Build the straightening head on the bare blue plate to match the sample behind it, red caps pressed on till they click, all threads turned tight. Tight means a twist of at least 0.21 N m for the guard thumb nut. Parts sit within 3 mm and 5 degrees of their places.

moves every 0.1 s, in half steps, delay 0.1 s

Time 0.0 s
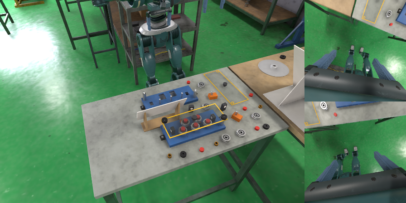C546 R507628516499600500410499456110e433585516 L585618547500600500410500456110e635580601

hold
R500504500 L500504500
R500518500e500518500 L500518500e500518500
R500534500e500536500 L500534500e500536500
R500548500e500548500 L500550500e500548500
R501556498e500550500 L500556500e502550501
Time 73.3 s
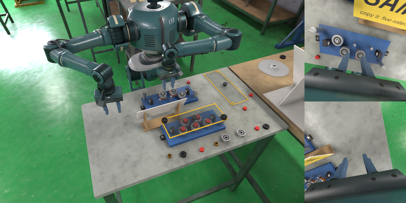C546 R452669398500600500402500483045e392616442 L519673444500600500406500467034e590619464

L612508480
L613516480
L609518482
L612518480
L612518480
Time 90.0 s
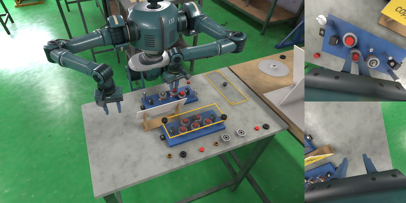C546 R453669398500600500402500483045e392616442 L524686451500600500413500451019e598625468

hold
hold
L500500500
L500502500500500500510
L500502500500500500508
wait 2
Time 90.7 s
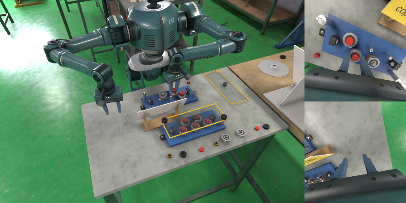C546 R453669398500600500402500483045e392616442 L524686451500600500413500451029e598625468

R504500503 L500496500
R521504518 L500476500
R544506537500502500489 L506452501500500500516
R563510554 L530440503
R577512567502500500500 L560442505
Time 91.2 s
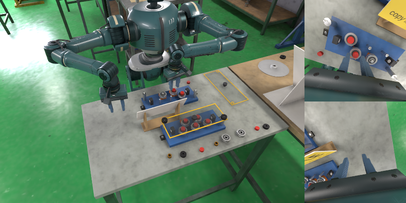C546 R459670403500600499401500483037e393616441 L525679451500600500413500451035e599623468

R584512573 L584460505
R586512573e546486462 L599478506
R582512572e558482460 L602488507
R582514572e567484457 L605490505
R584514573e579488456 L604490507
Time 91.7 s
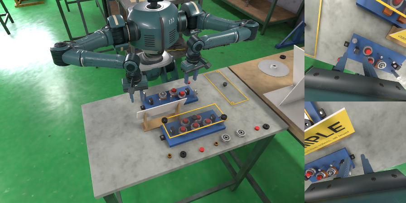C546 R480673421500600500401500483034e404613432 L548671453500600500413500451045e615619483

R584514573 L604490507
R582512572 L602490507
R583512570 L602490507e536496582
R583512570500500500500 L602490507
R585514571e618492479 L604488507
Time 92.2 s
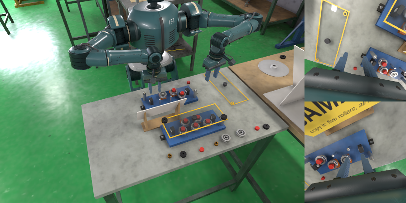C546 R504677442500600500401500483034e433611420 L578668454500600500413500451045e630619510

R585512571 L604488507
R583514570 L602490507
R582514572 L602492507
R583512570 L601492506502498498500
R585512571 L591500505
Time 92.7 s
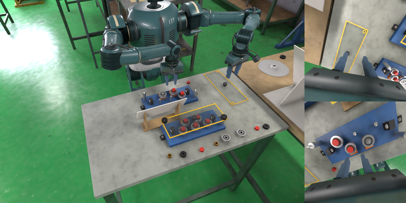C546 R526680460500600500401500483034e464611420 L605666456500600500413500450045e633620525

R585512571 L573508503
R585514571500500500500e606504542 L542514504
R581516570 L516514501
R565532555 L502510500
R544546537
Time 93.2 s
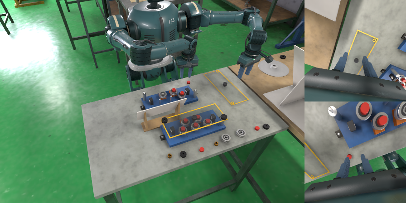C546 R546684477500600499401499483034e487612428 L615668456500600500413500450045e634621529

R521542516
R507524505
R502510500
R500504500
hold
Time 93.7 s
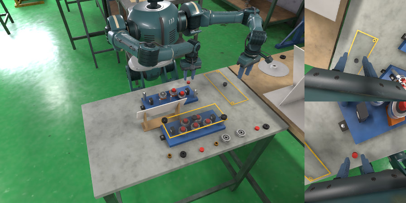C546 R550691480500600500401500483034e495617433 L615668456500600500413501450045e634622529

hold
hold
R502514500
R502528500
R502534500
R500530498500500500479
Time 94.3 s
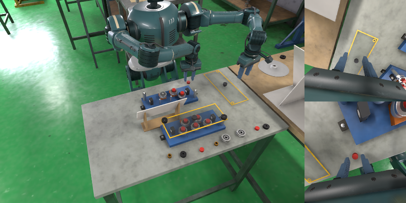C546 R550694480500600500401500483034e495619433 L615668456500600500413501450045e634622529

R500520498
R500510500
hold
hold
R495474495
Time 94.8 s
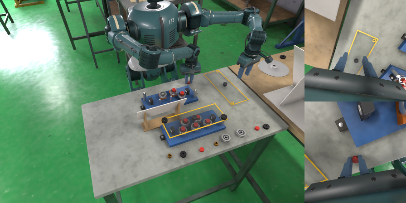C546 R550698480500600500401500483019e496621433 L615668456500600500413501450045e634622529

R484446487502498500490
R463432469502496500500
R444440453500492500500
R428454438500490500500
R421468432500490502500
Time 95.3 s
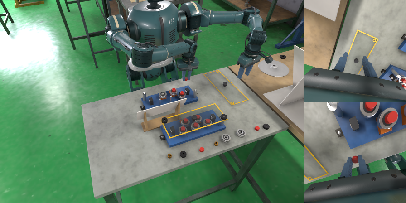C546 R543687474501600500402501480019e486614427 L615668456500600500413500450045e634622529

R419478430500490502500
R419482430500490502500
R417482430500490500500
R419484432500490500500
R428492440500490502500e401494496
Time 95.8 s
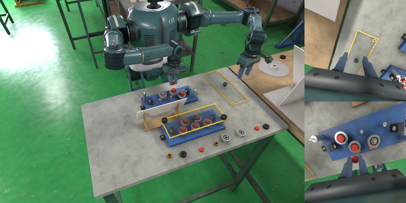C546 R520680454501600500405501470019e452611418 L615668456500600500413500450045e634622529

R442502449500492502500e422498502
R467510469
R488512488
R498510500
R502506500
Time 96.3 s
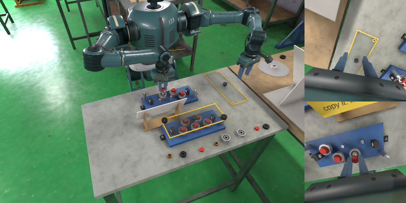C546 R510681445500600500406500466019e441611418 L615668456500600500413500450045e634622529

hold
hold
hold
R502504498
R502510498
R502516498
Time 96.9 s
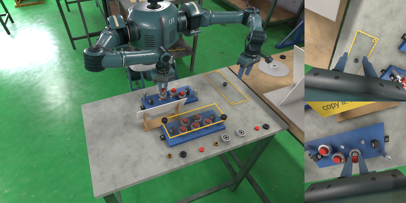C546 R510682445500600500406500466019e442612418 L615668456500600500413501450045e634622529

R500518500
R500518500
R500518500
R500518500
R500518500
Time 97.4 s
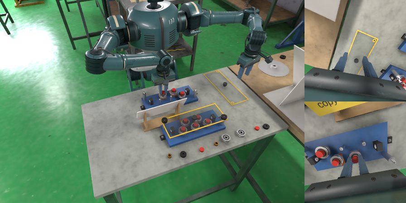C546 R511687445500600500406500466019e442614418 L615668456500600500413501450045e634622529

R500516500
R500514500
R500506500 L500502498
R500498500
R500496500
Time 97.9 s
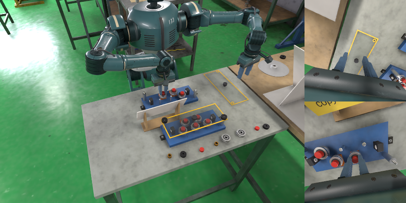C546 R511687445500600500406500466019e442615418 L615668456500600500413501450045e634622529

hold
hold
R500496500
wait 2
R500500500
R500502500500500500510
R500502500500500500508
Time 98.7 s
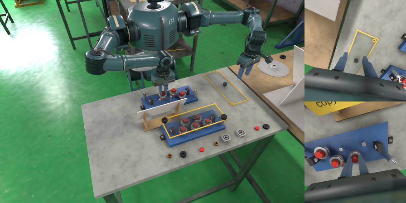C546 R511687445500600500406500466019e442615418 L615668456500600500413501450045e634622529

R500502500
hold
R500496500
R500474500
R500448500
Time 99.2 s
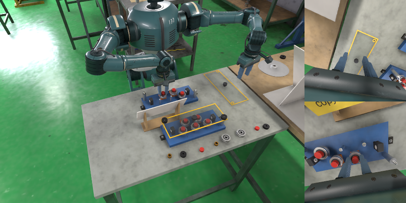C546 R511686445500600500406500466027e442614418 L615668456500600500413501450045e634622529

R500440502
R500446502
R500468502
hold
hold
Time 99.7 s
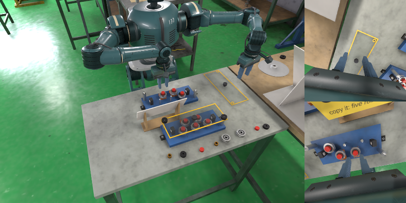C546 R510674445500600500406500466027e441609419 L615668456500600500413501450045e634622529

hold
B502498500
B508492501
B516483501
B524475502
B528471502
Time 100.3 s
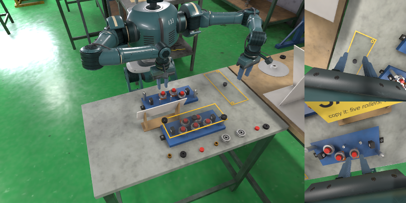C546 R509674442500600500406500466027e439609415 L613668453500600500413500450045e632622525

B529471502
B525474502
B519480502
B510489501
hold
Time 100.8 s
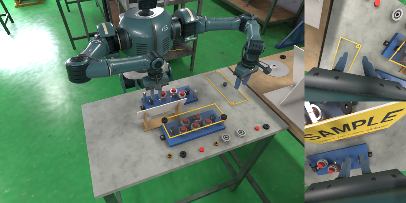C546 R501675424500600500406500465027e431609398 L605668436500600501414501449045e623622509

hold
hold
hold
hold
hold
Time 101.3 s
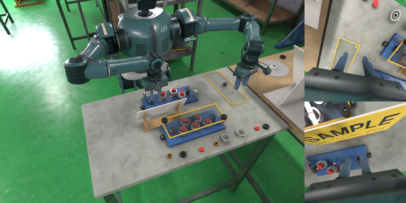C546 R501674424500600500406500465027e431609397 L605668435500600500414501449045e623622508

R500496500
R500472500
R501444494500500500505
R507422477
R511420455
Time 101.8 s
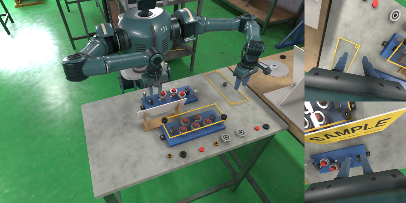C546 R501667423500600500406500465032e430606397 L605668435500600500414501449045e623622508

R518446426
R523480405e500498500
R525510393500500500500
R525520391
R525528393
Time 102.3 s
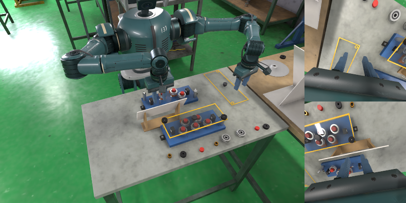C546 R506659401500600501406500465032e430603398 L605668435500600500414501449045e623622508

R525528393
R527528393
R527528391
R525534395
R523544401
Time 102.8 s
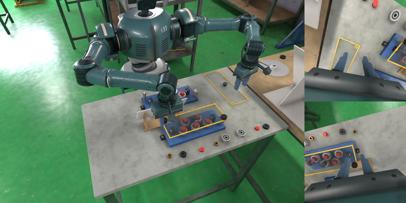C546 R512666374500600501406500465032e439610396 L605668435500600500414501449045e623622508

R520566418496500497500
R516584440
R508594467
R505590487
R502564498
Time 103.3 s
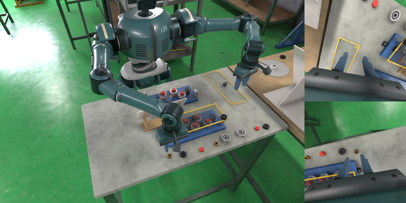C546 R515685358500600501406501465032e451621396 L605668435500600500414501449045e623622508

R502532500
R502512500
hold
R500502500
hold
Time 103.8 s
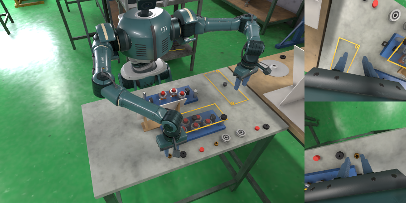C546 R516691358501600500406500465032e451625396 L605668435500600500414501449045e623622508

hold
R495516503e498496498
R491530506500502502500e492506500
R491538504e496518499
R496534501500500500479e500518500
R498524500
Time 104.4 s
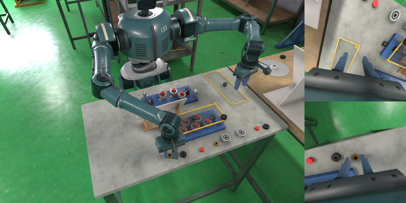C546 R514697359500600500406500466031e450627396 L605669435500600500414501449045e623622508

R502508500
hold
hold
R500474502
R500442502500500500492
R500408500500500500500
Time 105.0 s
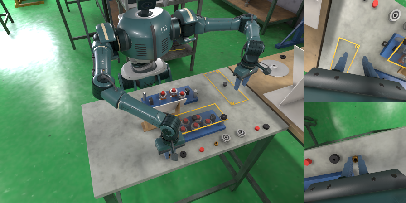C546 R514696359500600499406500465017e450625396 L605669435500600500414501449045e623622508

R499394506
R498392520
R496398540
R491418568
R489438589502500500500
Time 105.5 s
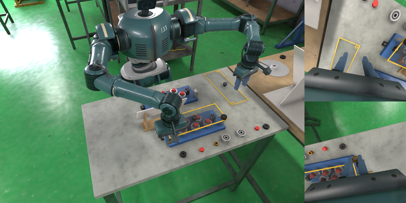C546 R514672363500600499406500466017e446614396 L605668435500600500414501449045e623622508

R488460604
R487474610e464472505
R486482613
R486484613
R486482613
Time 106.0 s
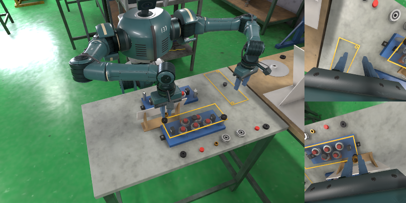C546 R511660391500600499406500466017e435605397 L605668435500600500414500449045e623622508

R488482614
R488484614
R488488614502500502500e513476507
R488504612e521476506
R490526604e528488503
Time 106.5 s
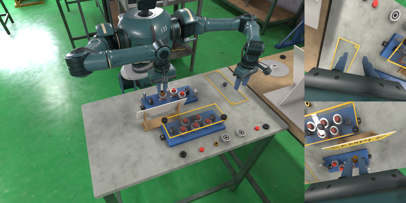C546 R508656417500600499406500466017e435601398 L605668435500600500414501449045e623622508

R492562574e527516495
R496592540e525538488
R499602514e519550485
R499592504e514548489
R500562500e509532494
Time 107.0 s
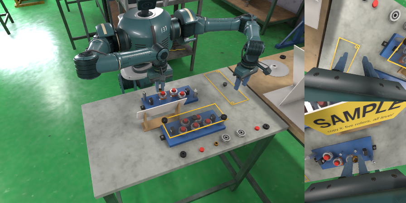C546 R506675433500600500406500465017e442608397 L605668435500600500414501449045e623622508

R500532500
R500512500
hold
hold
hold
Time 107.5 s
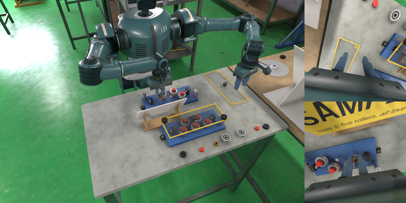C546 R506682434500600500406500465017e443610396 L605668435500600500414501449045e623622508

R500504500
R500508500
R500514500
R500516500
R500520500
R500522500
